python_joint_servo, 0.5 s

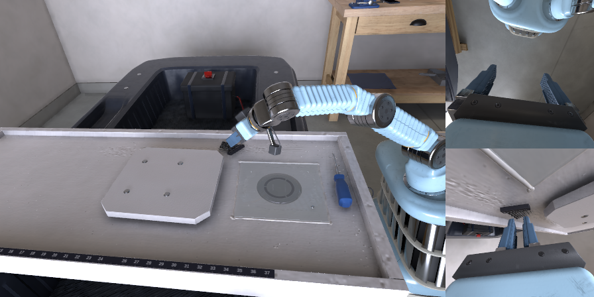R joints 61 30 15 31 -60 85 65, 236 -843 823, -38 -55 -74, 82 -57 1, 18. L joints -69 22 -18 59 -6 115 49, 311 -31 962, 0 0 -100, 0 100 0, 94. Torso joints 240. Camera 925 -758 1298, -80 -14 -59, -13 99 -7
right.servo_j([1.063, 0.517, 0.260, 0.547, -1.041, 1.491, 1.142])
right.gripper.move(0.018)
left.servo_j([-1.202, 0.381, -0.321, 1.035, -0.111, 2.014, 0.852])
left.gripper.move(0.094)
torso.move(0.240)

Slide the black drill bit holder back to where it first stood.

right.servo_j([1.082, 0.491, 0.263, 0.617, -1.029, 1.459, 1.164])
